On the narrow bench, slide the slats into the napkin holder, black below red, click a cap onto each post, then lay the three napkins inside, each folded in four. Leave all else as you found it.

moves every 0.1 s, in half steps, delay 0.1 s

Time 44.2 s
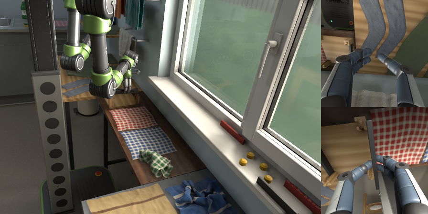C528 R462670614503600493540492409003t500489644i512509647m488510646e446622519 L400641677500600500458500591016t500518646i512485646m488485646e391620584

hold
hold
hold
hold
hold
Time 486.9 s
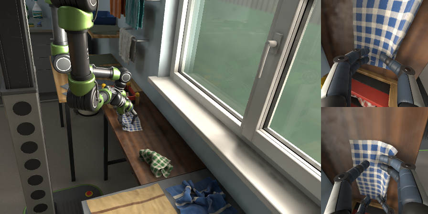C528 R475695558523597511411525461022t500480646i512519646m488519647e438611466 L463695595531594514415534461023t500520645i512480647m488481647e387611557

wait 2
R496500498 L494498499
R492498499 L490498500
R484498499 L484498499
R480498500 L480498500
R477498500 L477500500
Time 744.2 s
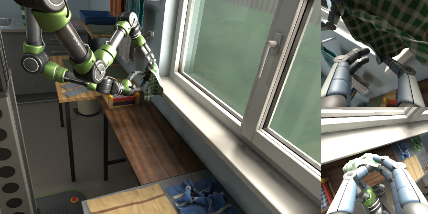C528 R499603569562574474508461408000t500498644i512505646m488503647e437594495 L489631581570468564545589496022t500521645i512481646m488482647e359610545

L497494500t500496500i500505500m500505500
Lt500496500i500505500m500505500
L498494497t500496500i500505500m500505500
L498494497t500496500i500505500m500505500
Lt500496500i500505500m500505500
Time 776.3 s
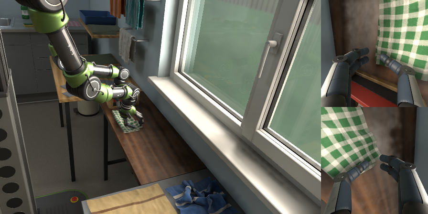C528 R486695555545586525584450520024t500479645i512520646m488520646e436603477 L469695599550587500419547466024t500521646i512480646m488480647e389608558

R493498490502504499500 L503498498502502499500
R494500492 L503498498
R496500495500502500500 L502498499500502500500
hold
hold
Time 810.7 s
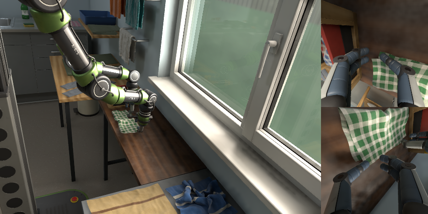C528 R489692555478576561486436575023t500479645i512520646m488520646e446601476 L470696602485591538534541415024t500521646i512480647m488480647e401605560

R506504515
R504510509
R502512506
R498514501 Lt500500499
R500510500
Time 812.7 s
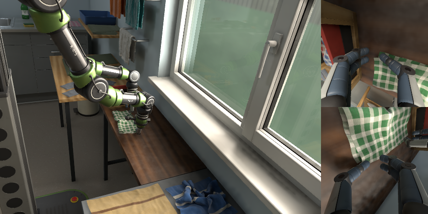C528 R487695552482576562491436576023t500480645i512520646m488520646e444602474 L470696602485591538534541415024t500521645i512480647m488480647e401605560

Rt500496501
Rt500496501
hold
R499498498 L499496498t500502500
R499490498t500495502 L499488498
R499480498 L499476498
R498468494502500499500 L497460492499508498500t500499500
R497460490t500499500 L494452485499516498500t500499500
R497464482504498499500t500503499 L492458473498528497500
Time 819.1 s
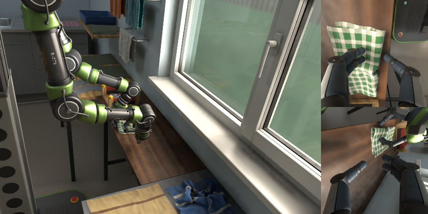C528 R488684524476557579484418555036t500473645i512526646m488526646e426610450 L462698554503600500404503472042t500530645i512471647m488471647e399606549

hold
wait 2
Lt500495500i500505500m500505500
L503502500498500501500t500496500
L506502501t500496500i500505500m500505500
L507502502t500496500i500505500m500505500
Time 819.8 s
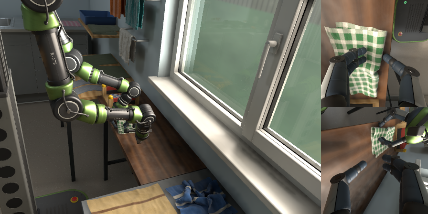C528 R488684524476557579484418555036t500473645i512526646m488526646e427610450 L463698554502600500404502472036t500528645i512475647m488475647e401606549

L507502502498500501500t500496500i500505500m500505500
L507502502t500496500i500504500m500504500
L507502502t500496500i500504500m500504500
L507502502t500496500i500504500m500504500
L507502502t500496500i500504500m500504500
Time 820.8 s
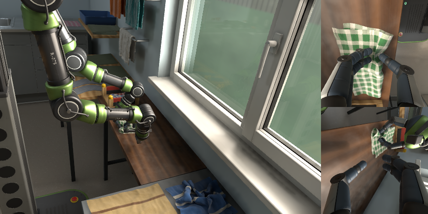C528 R488684524476557579484418555036t500473645i512526646m488526646e427610450 L467698555501600499404500472015t500519646i512487647m488487647e406604550

L507502502t500494499i500505500m500505500
L504502502t500494500i500505500m500504500
Lt500495500i500504500m500504500
Lt500496500i500504500m500504500
Lt500495500i500505500m500504500
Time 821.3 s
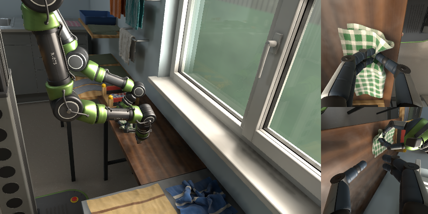C528 R488684524476557579484418555036t500473645i512526646m488526646e427610450 L468698556501600499404501472002t500512646i512493647m488493646e408603550

Lt500495500i500505500m500505500
Lt500499500i500501500m500505500
Lt500497499i500503499m500502499
Lt500485493i500512495m500511495
Lt500474485i500521489m500519489
Lt500467478i500527484m500526484
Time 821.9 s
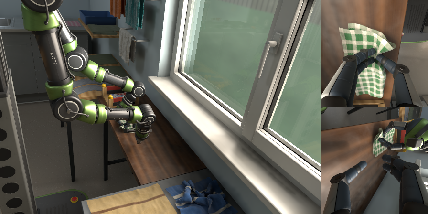C528 R488684524476557579484418555036t500473645i512526646m488526646e427610450 L468697556501600500404501472000t500511646i512494647m488495647e408603550

Lt500467479m500525485
Li500526485
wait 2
L497498500500500497500
L496492501498500491500
L496484501498500484500
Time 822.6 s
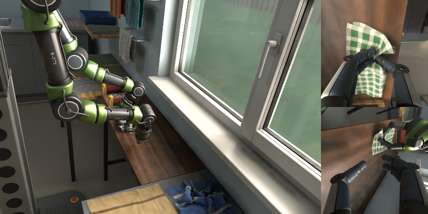C528 R488684524476557579484418555036t500473645i512526646m488526646e426610450 L468697556502600500404502472000t500510645i512496647m488495647e407603550

L494476502495498476500
L494474502492494473500
L494478502491492472500
L494482502490490470500
L496484501492490469500
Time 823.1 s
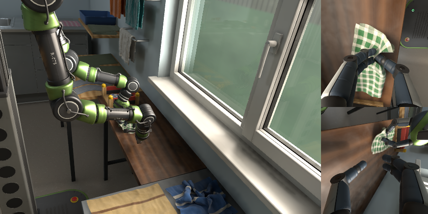C528 R488684524476557579484418555036t500473645i512526646m488526646e426610450 L468694556517598496406515469000t500509645i512496647m488495647e395607550

L496484501492490469500
L496484501492490469500
L496484501492490469500t500469480
L494484502493490468500
L496486501494492469500
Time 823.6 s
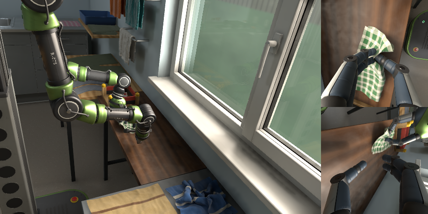C528 R488684524476557579484418555036t500473645i512526646m488526646e427610450 L468691556538592492414532461000t500509645i512496647m488496647e382610548

L496488501496494471500
L496490501498494477500
L496492501498496481500
L497494500
hold
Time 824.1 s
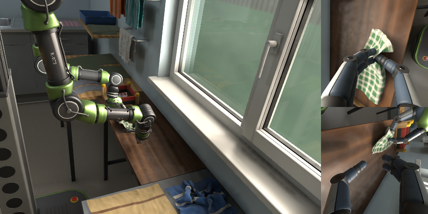C528 R488684524476557579484418555036t500473645i512526646m488526646e427610450 L468688557553584492422545457000t500509645i512496647m488496646e372611546

hold
hold
R495498504503500500500 L497494500498498494500
R490498507506500501500 L498490501496496491500
R484498512510498503500 L497484502492494486500
R478496514512498503500 L497480502491492482500
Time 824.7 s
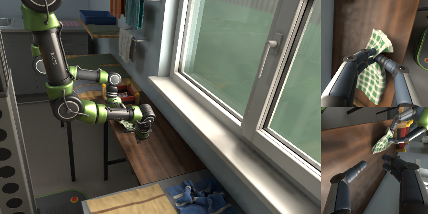C528 R488684524476556579484417554036t500473645i512526646m488526646e426610450 L468688557556582492424548456000t500509645i512496647m488496646e370611545

R476496518515498504500 L497478502492492479500
R474494519516498505500 L498476501490490477500
R473496520516498505500 L497474502492492476500
R473494520516498505500 L497474502493492478500
R474496519516498505500 L497476502493492478500
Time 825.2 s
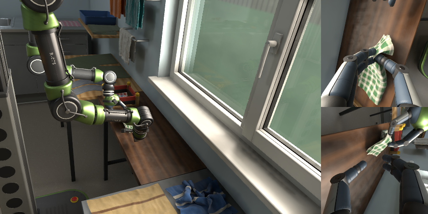C528 R483683528473548584486412546036t500473645i512526646m488526646e425610450 L468683557567574491434554449000t500509645i512496647m488496646e364611543

R475496516515498504500 L498478501494492479500
R480496513512498503500 L498482501497494482500
R483496510510498503500 L497486500498496487500
L498490501
L497496500499498496500
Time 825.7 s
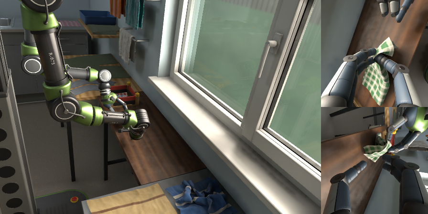C528 R479682531471539587488408537036t500473645i512526646m488526646e424610449 L468679558576564492443560444000t500509645i512496647m488496646e358610540

hold
hold
L499498498
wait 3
R498500501500504507500t500495500i500505500m500505500
R494500502501508514500
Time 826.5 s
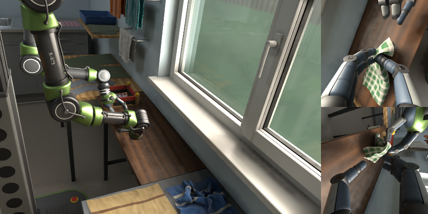C528 R478682532471538588488407536036t500473645i512526646m488526646e424610449 L468679558578562492445561443000t500509645i512496647m488496646e358610540

R492500503499516526500
R490500503498520534500
R488498504500524540500
R486500505500526543500
R486500505499526546500
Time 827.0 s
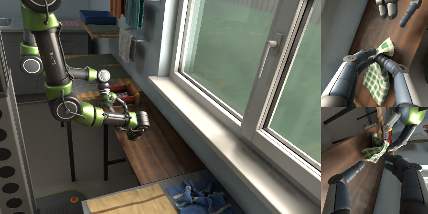C528 R477682533473534590507407537045t500468645i512531647m488531647e426610450 L468679558578562492445561443000t500509645i512496647m488496646e358610540

R486498505499526546500
R486498505499526546500
R486498505499526546500
R488500504498526544500
R488498504498526544500
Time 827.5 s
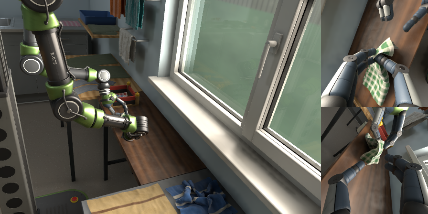C528 R475682534481527594541415533046t500468645i512531647m488531647e427610450 L468679558578562492445561443000t500509645i512496647m488496646e358610540

R486498505498526544500
R486498505501528544500
R485500504501528544500
R485500504501526544500
R486498505499526546500
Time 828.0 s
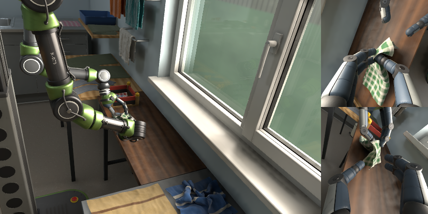C528 R473682535491524597570432523046t500468645i512531647m488531647e427610450 L468679558578562492445561443000t500509645i512496647m488496646e358610540

R486498505499526546500
R486498505499526546500
R488498507498524541500
R489502516500518530500
R494504525
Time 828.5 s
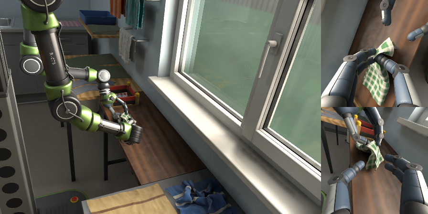C528 R471682536501524597590457509046t500468645i512531647m488531647e425610450 L468679558578562492445561443000t500509645i512496647m488496646e358610540

R497508532
R500508537
R501508534
R501506532
R499504526
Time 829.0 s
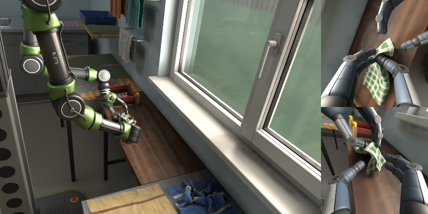C528 R471683542504524597593464505046t500468645i512531647m488531647e428610452 L468679558578563492445561443000t500509645i512496647m488496646e358610540

R500502520
R498502514
R499502508
R499500506
hold
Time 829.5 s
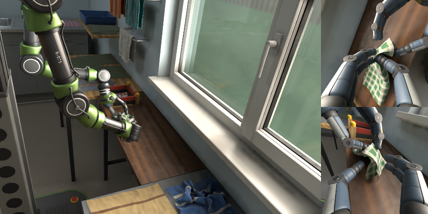C528 R471684546504524597593464505046t500468645i512531647m488531647e431609455 L468679558578562492445561443000t500509645i512496647m488496646e358610540

hold
hold
R498500501t500504500i500496500m500496500
R501500504t500505500i500495500m500495500
R500500507t500505500i500495500m500495500
R502500509t500505500i500495500m500495500
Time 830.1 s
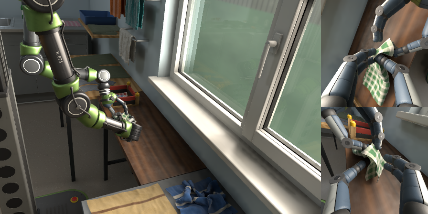C528 R471684547504524597593464505039t500472645i512527647m488527647e431609455 L468679558578562492445561443000t500509645i512496647m488496646e358610540

Rt500505500i500495500m500495500
R501498502t500505500i500495500m500495500
R500498500t500505500i500495500m500495500
Rt500505500i500495500m500495500
Rt500505500i500495500m500495500
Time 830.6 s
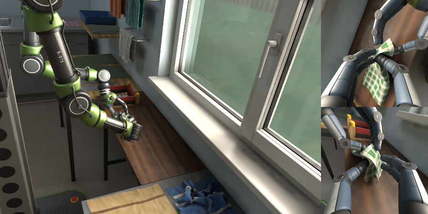C528 R471684548504524597593464505024t500479645i512520647m488521647e432609456 L468679558578562492445561443000t500509645i512496647m488496646e358610540

Rt500505500i500495500m500495500
Rt500505500i500495500m500495500
Rt500505500i500495500m500495500
Rt500505500i500495500m500495500
Rt500505500i500495500m500495500
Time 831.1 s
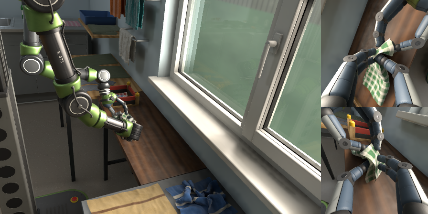C528 R471684548504524597593464505010t500486645i512513647m488513647e433609456 L468679558578562492445561443000t500509645i512496647m488496646e358610540

Rt500505500i500495500m500495500
Rt500505500i500495500m500495500
Rt500505500i500495500m500495500
Rt500505500i500494500m500495500
Rt500505500i500493499m500494500
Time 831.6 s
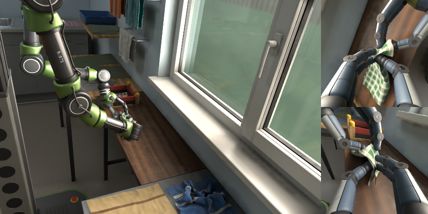C528 R471684548504524597593464505000t500493646i512509648m488507647e433609456 L468679558578563492445561443000t500509645i512496647m488496646e358610540

Rt500506500i500492499m500494500
Rt500508496i500491496m500493497
Rt500521488i500481491m500483491
Rt500532479i500472485m500474485
Rt500534477i500470483m500471484
hold
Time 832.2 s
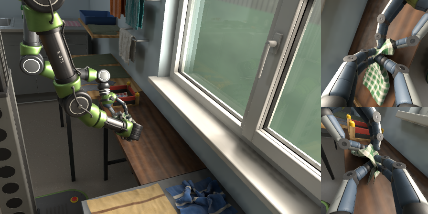C528 R471684548504524597593464505000t500495646i512506648m488506648e433609456 L468679558578563492445561443000t500509645i512496647m488496646e357610540

Rm500472484
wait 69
Lt500472482i500522487m500521488
Lt500486492i500508494m500507495
Lt500505499i500490499m500489499
Lt500514500i500482500m500482500
Lt500517502i500481501m500481501
Lt500512501i500488501m500488501
Lt500504501m500495501
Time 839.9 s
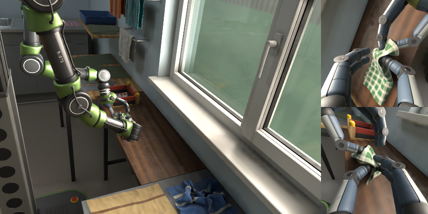C528 R471685548504524597593464505000t500495646i512505648m488506648e432609456 L468678558578562492445561443025t500522645i512480646m488480646e358610540

Li500499500
hold
Li500501500m500501500
hold
L496500498
L490500497
L481500494
L466500495500502503500
L449500496499506508500
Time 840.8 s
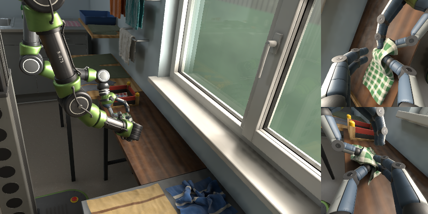C528 R471684548504524597593464505000t500495646i512505648m488506648e433609456 L467679558578563492445561443028t500523646i512478646m488478647e357610539

L436498501496512515500
L432492513497520520500
L443488518498522521500
L464490515
hold
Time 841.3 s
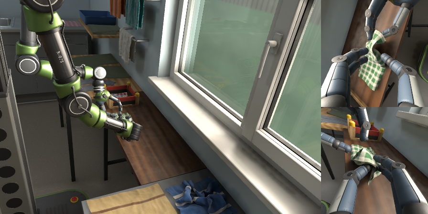C528 R471684548504524597593464505000t500495646i512505648m488506648e433609456 L456678558571569485435555448028t500523646i512478646m488478647e354609536

hold
hold
hold
R500496497498496494500 L495496506501504502500
R503492498498490487500 L492494513502508503500
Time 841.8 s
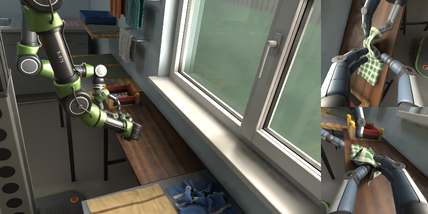C528 R471684548504524597593464505000t500495646i512505648m488506648e433609456 L454678559567572482431552450028t500523646i512478646m488478647e355609536

R506488495498484477500 L491490524505516506500
R508484494497478470500 L488486531506522508500
R508480494495474464500 L486484538509526508500
R509478496496472461500 L484482539509526508500
R508478494494470459500 L484482539509528508500
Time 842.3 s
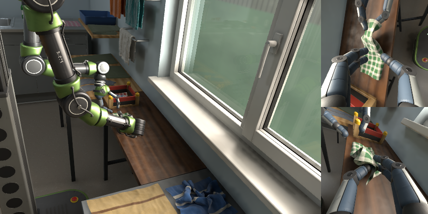C528 R473682548496526597584449517000t500495646i512505648m488506648e432609456 L452676565562575477423551461028t500523646i512478646m488478647e359610538

R510478493494470459500 L483482538509528508500
R510478493494470459500 L484482539510528507500
R509478496494470459500 L483482538510526507500
R509478496494470459500 L486482538512526506500
R509478496494472459500 L486482538512528506500
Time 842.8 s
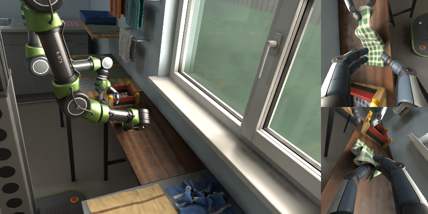C528 R474678547484532593562429534000t500495646i512505648m488506648e431609455 L448672572553580471415549479028t500523646i512478646m488478647e364610540

R510476493494472459500 L489482536514528505500
R508476494496472461500 L492482536512528503500
R508476494496470461500 L497484532511528502500
R508478494496470461500 L500484533510528500500
R509478496494470459500 L502484533509528498500
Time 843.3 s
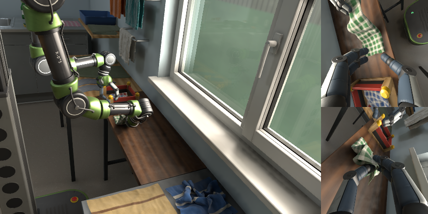C528 R476674546476540588533418546000t500495646i512504648m488506648e430609455 L447669579545583468412548500028t500523646i512478646m488478647e369611544

R509478496496470458500 L502484533509528498500
R508476494496470458500 L504482532509530498500
R508476494494470459500 L504482532509530498500
R508476494494472459500 L503484530509530496500
R508476494494472462500 L502484533509528496500
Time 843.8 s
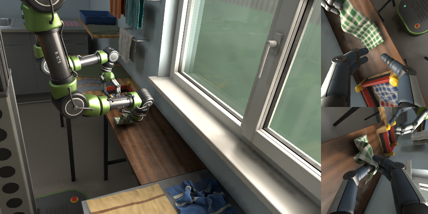C528 R478670545471550581499415552000t500496646i512504648m488506648e429610454 L447666586539585464415548520028t500523646i512478646m488478647e373611547

R507472492494480472500 L501484532509528496500
R506464491494488482500 L502484533509528496500
R506458488493494490500 L504484532509528496500
R506454485491496494500 L504484532508528494500
R506454485489498496500 L503482530506528495500
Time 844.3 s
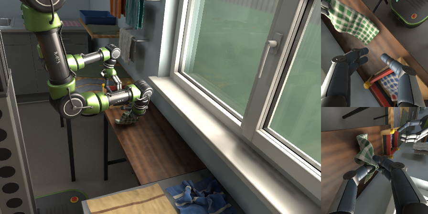C528 R480664543471558576480419555000t500496646i512504648m488506648e427610454 L448663593535586462422549539028t500523646i512478646m488478647e377611550

R506454485489498496500 L502482533508530494500
R505454486489498496500 L502482533508530494500
R505454486489498496500 L503484530507530492500
R505454486490498497500 L503484530505528494500
R506454485490498497500 L504484529504528492500
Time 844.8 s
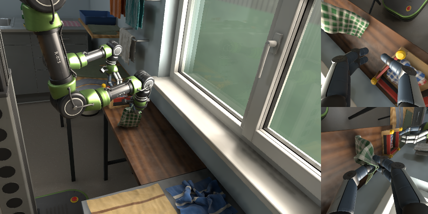C528 R481655540472565571476424560000t500496646i512504648m488506648e427610454 L449660599531586459434550555028t500523646i512478646m488478647e380610553

R506454485490498497500 L506484528503528490500
R506454485489498496500 L508484527502528489500
R506454485491498494500 L506484525499528488500
R505456486491498494500 L506486525499528488500
R505456486492498496500 L507486522497526490500
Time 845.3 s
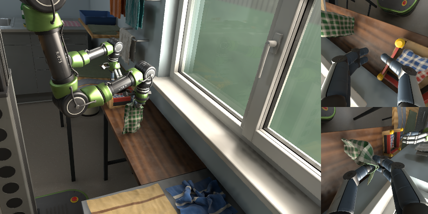C528 R483647538473570566474429565000t500496646i512504648m488506648e429609456 L450657605528584454449553567028t500523646i512478646m488478647e382609557

R503460488492498496500 L507486520497524490500
R504466489493498498500 L505490516498518491500
R503474490 L503492510498514494500
R501484494496500498500 L502494506499510496500
R499492496497500500500
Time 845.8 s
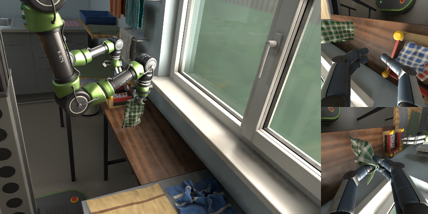C528 R484640536474574562472432568000t500496646i512504648m488506648e431609457 L451656608526582449462557573028t500523646i512478646m488478647e385609560

hold
hold
hold
hold
L499498498
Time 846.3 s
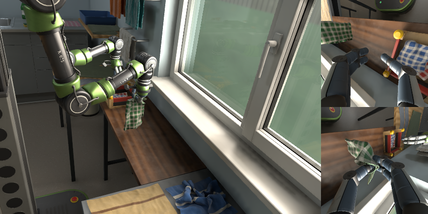C528 R484639535474574562472433569000t500496646i512504648m488506648e431609458 L451655609526582448464558573028t500523646i512478646m488478647e385608561

hold
hold
hold
hold
hold
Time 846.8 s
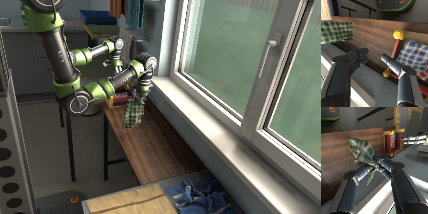C528 R484639535474574562472433569000t500496646i512504648m488506648e431609458 L451655609526582448464558573028t500523646i512478646m488478647e385608561

hold
hold
hold
hold
hold
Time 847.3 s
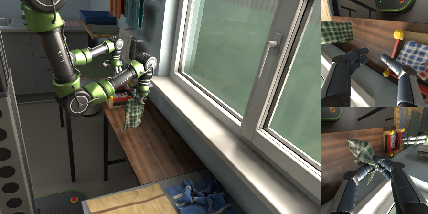C528 R484640535474574562472433569000t500496646i512504648m488506648e431609458 L451655609526582448464558573028t500523646i512478646m488478647e385608561

hold
hold
hold
hold
hold
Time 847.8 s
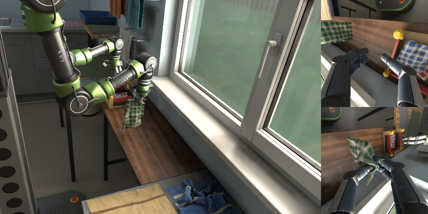C528 R484640535474574562472433569000t500496646i512504648m488506648e431609458 L451655609526582448464558573028t500523646i512478646m488478647e385608561

hold
hold
hold
hold
hold
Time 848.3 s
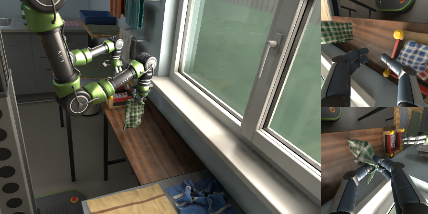C528 R484640535474574562472433569000t500496646i512504648m488506648e431609458 L451655609526582448464558573028t500523646i512478646m488478647e385608561

R498504501
R498512504
R496522508
R494530512
R493532518
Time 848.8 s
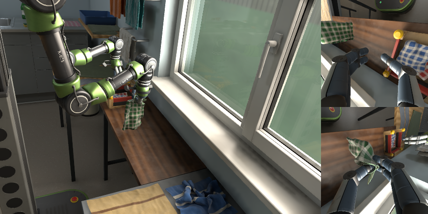C528 R484642536474574562472433569000t500496646i512504648m488506648e431609458 L451655609526582448464558573028t500523646i512478646m488478647e385608561

R493532520
R491530524500500497500
R488526527
R486522531
R484518532499500498500
